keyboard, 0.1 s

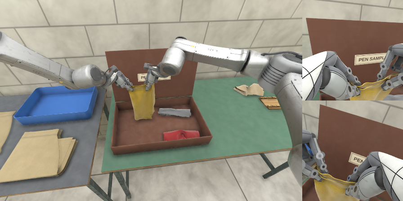R -20 421 543, -34 94 -4, -12 0 99, 0, tips 17 41 135, 26 54 136, 9 55 137, -11 46 60. L -104 418 535, 61 78 10, 17 0 -99, 0, tips 17 -39 136, 26 -51 135, 9 -53 137, -11 -46 60. Base. Camera 1509, 0 69 72, 100 0 0

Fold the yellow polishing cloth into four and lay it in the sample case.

R> d1 f4 s10 L> d1 f4 s10
